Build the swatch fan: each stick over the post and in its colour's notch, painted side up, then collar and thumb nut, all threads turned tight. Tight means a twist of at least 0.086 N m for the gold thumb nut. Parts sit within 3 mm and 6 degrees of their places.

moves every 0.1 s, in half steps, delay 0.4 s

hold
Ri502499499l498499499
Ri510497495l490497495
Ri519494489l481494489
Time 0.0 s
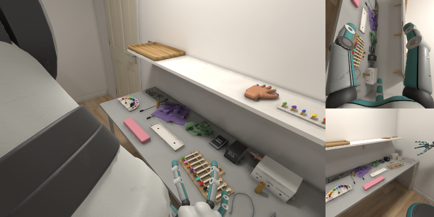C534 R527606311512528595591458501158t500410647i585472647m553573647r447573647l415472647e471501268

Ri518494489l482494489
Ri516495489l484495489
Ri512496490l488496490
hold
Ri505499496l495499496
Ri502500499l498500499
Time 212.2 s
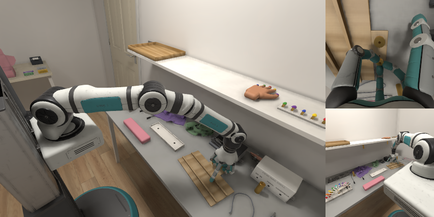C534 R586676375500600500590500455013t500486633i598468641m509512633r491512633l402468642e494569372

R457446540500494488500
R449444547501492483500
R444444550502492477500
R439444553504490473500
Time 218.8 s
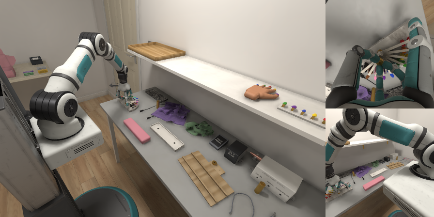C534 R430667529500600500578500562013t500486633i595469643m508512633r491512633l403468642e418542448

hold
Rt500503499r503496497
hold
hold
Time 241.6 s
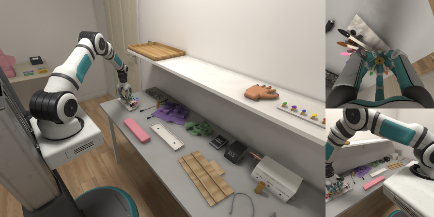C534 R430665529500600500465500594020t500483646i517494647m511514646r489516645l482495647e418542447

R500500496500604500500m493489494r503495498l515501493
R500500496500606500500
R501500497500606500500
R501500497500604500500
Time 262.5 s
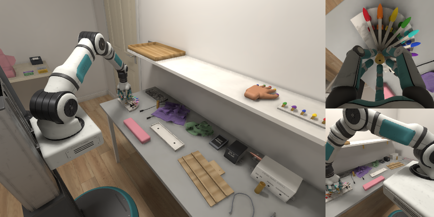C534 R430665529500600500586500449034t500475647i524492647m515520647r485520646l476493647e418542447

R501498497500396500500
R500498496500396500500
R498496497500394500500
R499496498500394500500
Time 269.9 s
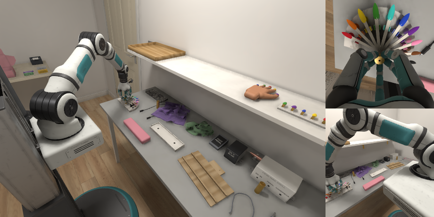C534 R430666529500600500512500401019t500482647i517495647m511514646r490514646l482494647e418542447

R501498497500494500500t500499500r500501500l499500500
R500498496500486500500t500499500i501499500m500501500r499500500l499499500
R501498497500468500500t500496500i503498500m502503500r497503500l496498500
R499498498500448500500t500495500i505497499m503504500r497504500
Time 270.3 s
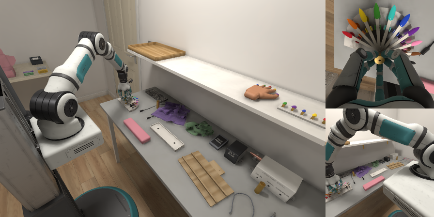C534 R430666529500600500515500401022t500481647i519495647m511515647r489516647l481494647e418542447

R499498498500424500500t500496500
R500496496500406500500i502499500r499502500
R500496496500396500500
R501498497500394500500
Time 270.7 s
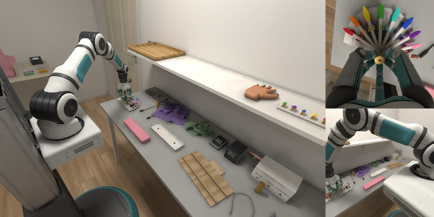C534 R430666529500600500532500405026t500478647i521494647m512517647r487517647l479493647e418542447

R501498497500394500500
R501498497500394500500
R501496497500394500500
R501498497500394500500
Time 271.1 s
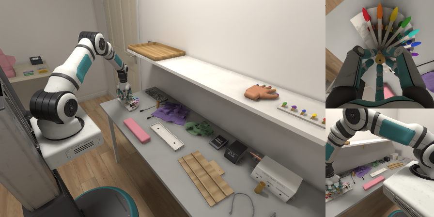C534 R430666529500600500586500448033t500475647i524492647m515519647r486520647l477492647e418542447

R501498497500394500500
R501498497500396500500
R499496498500396500500
R499496498500394500500
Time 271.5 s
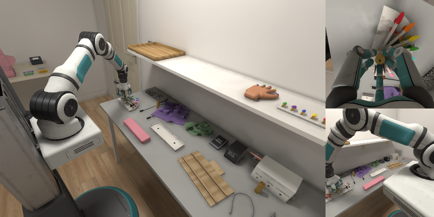C534 R430666529500600500597500525033t500475647i523493647m515519647r486520647l477492647e418542447

R498498497500394500500
R500498496500394500500
R501498497500394500500
R501496497500394500500
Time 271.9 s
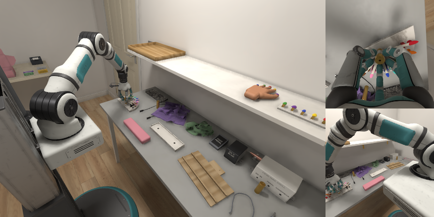C534 R430666529500600500551500586033t500475647i523493647m515519647r486520647l477492647e418542447

R501498497500394500500
R501498497500394500500
R501498497500394500500
R499496498500394500500
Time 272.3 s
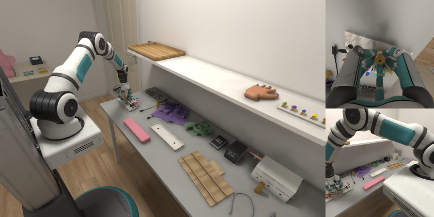C534 R430666529500600500484500599033t500475647i523493647m515519647r486520647l477492647e418542447

R499496498500394500500
R500498496500394500500
R500498496500394500500
R501498497500396500500
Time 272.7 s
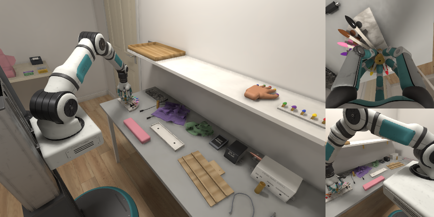C534 R430666529500600500413500550033t500475647i523493647m515519647r486520647l477492647e418542447

R499498498500396500500
R501498497500394500500
R501496497502406499500
R501496497503426501500
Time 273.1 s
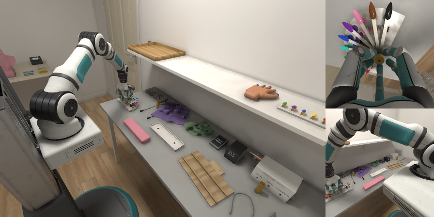C534 R430666529500600500404500474033t500475647i523493647m515519647r486520647l477492647e418542447

R498498497501452502500
R501498497500480500500
hold
hold
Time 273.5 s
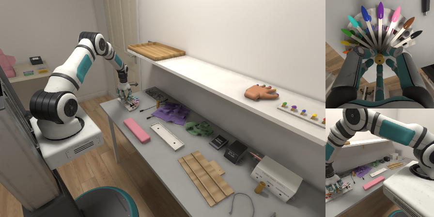C534 R430666529500600500445500417033t500475647i523493647m515519647r486520647l477492647e418542447

Rt500501500i499500500m499500500l501501500
Rt500505500i495501500m497497500r502497500l505502500
Rt500506500i494502500m497496500r503496500l506502500
Rt500506500m497496500r503496500l506502500
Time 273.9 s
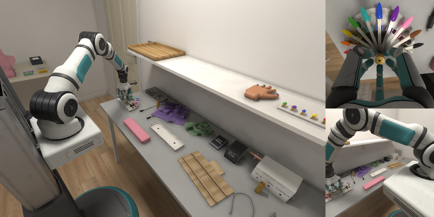C534 R430666529500600500458500409033t500475647i523493647m515519647r486520647l477492647e418542447

Rt500506500i494502500m497495500r503496500l506502500
Rt500501500i494502500m497496500r503496500l502501500
Rt500500499i499500499m498497500r500499500l501500499
Rt500507496i491503494m495493495r505493495l510503494
Rt500513493i484506490m491488491r510487491l518506490
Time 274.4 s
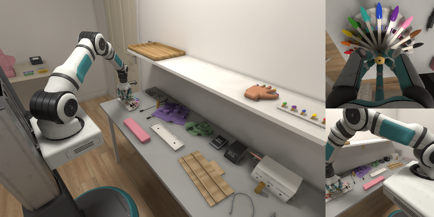C534 R430666529500600500458500409024t500481647i519494647m512516647r488517647l482494648e418542447

Rt500517491i479507487m488484487r513483487l523507486
Rr512484488l522507487
R498496497500514500500t500515492l521506487
R498496497500538500500i481507488
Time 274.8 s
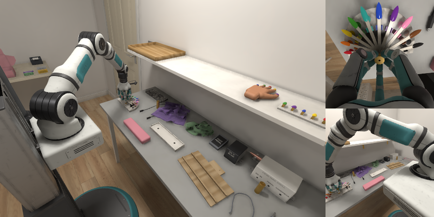C534 R430666529500600500458500409020t500482647i517494647m510514647r489515647l483495647e418542447

R500496496500564500500i481508488m489485489
R500496496500588500500
R500496496500600500500
R500496496500604500500
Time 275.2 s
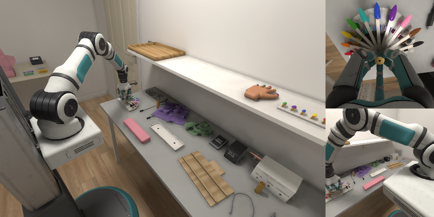C534 R430666529500600500446500416019t500483647i516494647m510514646r489515646l483495647e418542447

R499496498500604500500l521505488
R499496498500604500500
R501496497500604500500
R501496497500604500500
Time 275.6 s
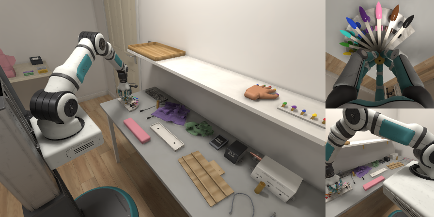C534 R430666529500600500408500461019t500483647i516494647m510514646r489515646l483495647e418542447

R500496496500604500500i481509488r511483489l522504487
R498496497500604500500
R499496498501604502500
R501496497501604502500
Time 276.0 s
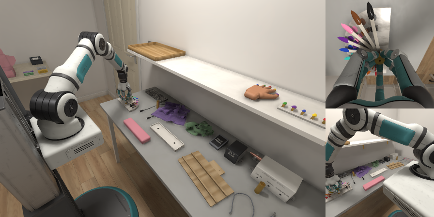C534 R430666529500600500411500546019t500483646i516494647m510514646r489515646l483495647e418542447

R501496497500604500500
R501496497500604500500
R501496497500604500500
R501496497500604500500
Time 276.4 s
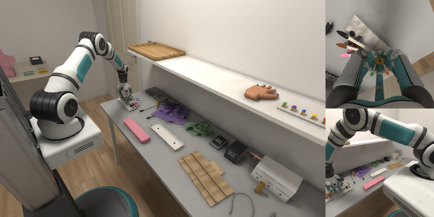C534 R430666529500600500469500595019t500483646i516494647m510514646r489515646l483495647e418542447

R501496497500604500500
R501496497500602500500
R501496497500586500500
R501496497502564499500i481509488m488484488l521503487
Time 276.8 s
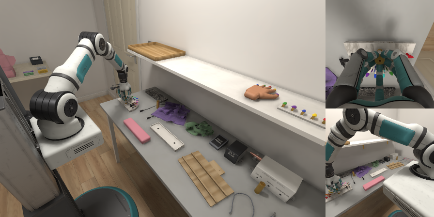C534 R430666529500600500544500590019t500483646i516494647m510514646r489515646l483495647e418542447

R500496496502534499500
R500496496500512500500
hold
hold
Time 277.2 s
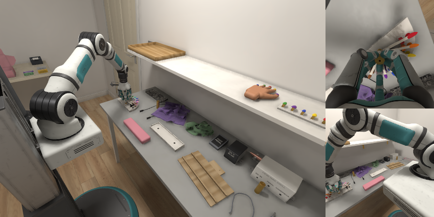C534 R430666529500600500588500547019t500483646i516494647m511514646r489515646l483495647e418542447

R501496497500518500500
R501496497500540500500
R501496497500564500500
R501496497500578500500
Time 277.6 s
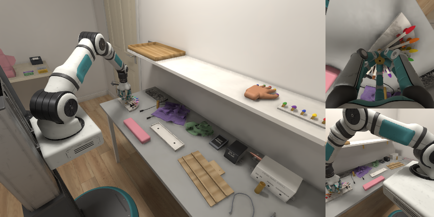C534 R430666529500600500591500542019t500483646i516494647m511514646r489515646l484495647e418542447

R501496497502570499500i481510488m486485488l521502488
R501496497502550499500
R501496497500528500500
hold
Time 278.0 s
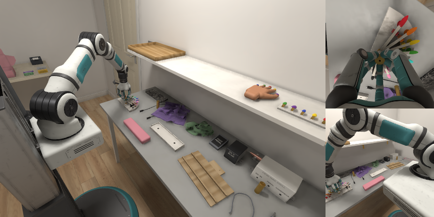C534 R430666529500600499600500500019t500483646i516494647m511514646r489515646l483495647e418542448

hold
R501496497500520500500i482511487l522501488
R501496497500544500500
R501496497500570500500
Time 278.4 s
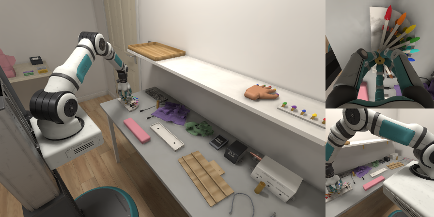C534 R430666529500600500597500477019t500483646i516494647m511514646r489515646l483495647e418542448

R501496497500586500500
R501496497502578499500
R500496496502558499500
R501496497500532500500t500514493i482512488l522500488
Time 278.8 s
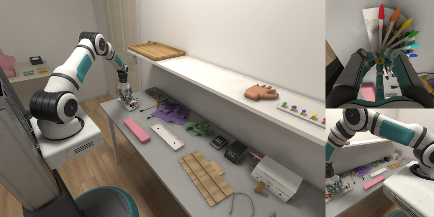C534 R430666529500600500586500449019t500483646i516494647m511514646r489515646l483495647e418542448

R501496497500512500500
Ri482513488m484487488l522498488
hold
hold
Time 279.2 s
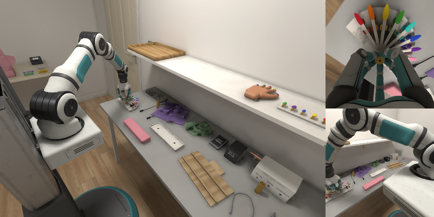C534 R430666529500600500557500418019t500483647i517493647m512513646r490515646l483496647e418542447

hold
hold
hold
Rt500514492i482514488m484487488r509483489l522497488
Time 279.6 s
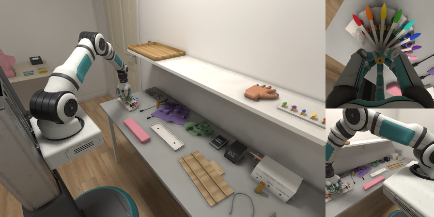C534 R430666529500600500556500417019t500483647i517494647m511513646r490515646l483495647e418542447

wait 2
Rt500507497i490507495m491493495r505491495l511500495
Rt500500501i500499500m500499500r501500500l500501500
Rt500499500m501500500r500501500l499500500
Ri501500499m500501499
Rt500499499m500501499r499500499l500499499
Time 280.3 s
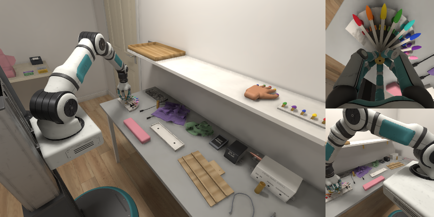C534 R430666529500600500556500417019t500483647i517494647m511514646r490515646l483495647e418542447

Ri501501499r499500499l500499499
Rt500495499i505499500m503504500r497503499l496497499
Rt500492499i509498500m504507500r495506500l492495499
Rt500491499m504508500r494507500l490495499
Rt500494500r496505501l493497500
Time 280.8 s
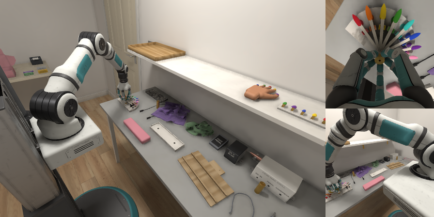C534 R430666529500600500556500417024t500480647i519493647m513515646r489517646l481495647e418542447

Rl497499501
hold
hold
hold
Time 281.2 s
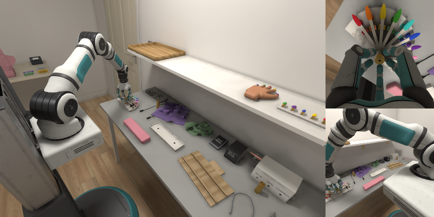C534 R430666529500600500556500417040t500472646i527491647m516522646r484523646l473491646e418542447

hold
R499482498
R500464496
R496452491503500501500
R493450485507500500500
R488452477518498498500
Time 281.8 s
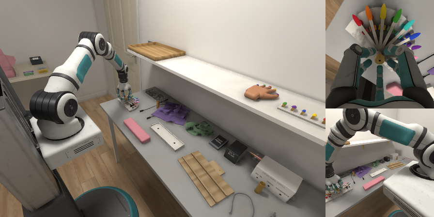C534 R430665529500600500556500417042t500471646i528491647m517523646r483524647l472491647e418541447

R483454466526496495500
R474450452528496496500
R468448442526494495500
R460458431515492497500
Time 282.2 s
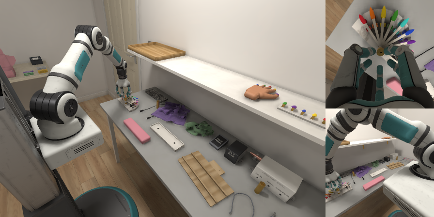C534 R429655527501600507556505417042t500471646i528491647m517523646r483524647l472491647e417531441

R456472424507492500500
R458484427510494501500
R465492434514496500500
R476500451512498500500
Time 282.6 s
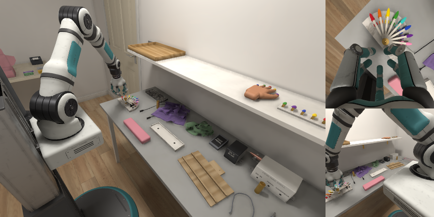C534 R422645515503597524560518422042t500471646i528491647m517523646r483524647l472491647e412513427

R483506470507498500500
R491506487504498500500
hold
hold
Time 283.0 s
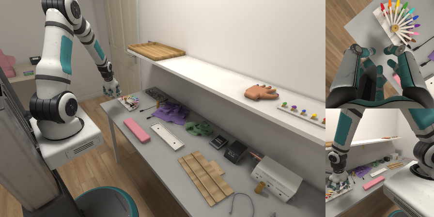C534 R414643502502595533563524426042t500471646i528491647m517523646r483524647l472491647e409506417

hold
hold
hold
R502500499
hold
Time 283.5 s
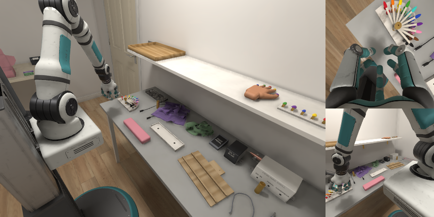C534 R413644501502594534563525427042t500471646i528491647m517523646r483524647l472491647e409505416

hold
R501498497
hold
hold
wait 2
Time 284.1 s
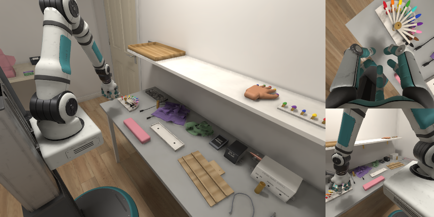C534 R413645501502594534563525427042t500471646i528491647m517523646r483524647l472491647e409505416

hold
hold
hold
hold
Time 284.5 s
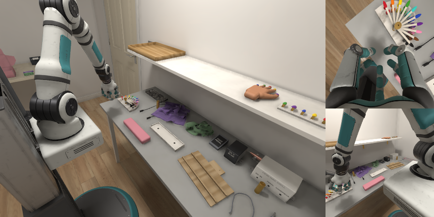C534 R413645501502594534563525427042t500471646i528491647m517523646r483524647l472491647e409505416

hold
hold
hold
hold
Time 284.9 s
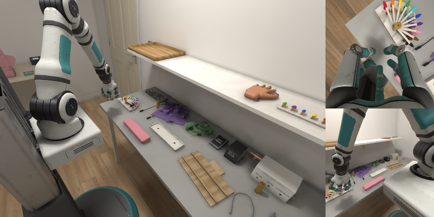C534 R413645501502594534563525427042t500471646i528491647m517523646r483524647l472491647e409505416

done
